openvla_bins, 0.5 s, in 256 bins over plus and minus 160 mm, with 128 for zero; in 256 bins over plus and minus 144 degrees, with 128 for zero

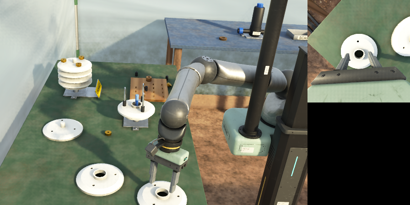R 25 237 1064, -14 92 36, -84 -30 45, 58. Base. Camera 774, 6 -88 -47

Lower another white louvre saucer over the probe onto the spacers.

128 146 140 128 128 128 134 128 128 128
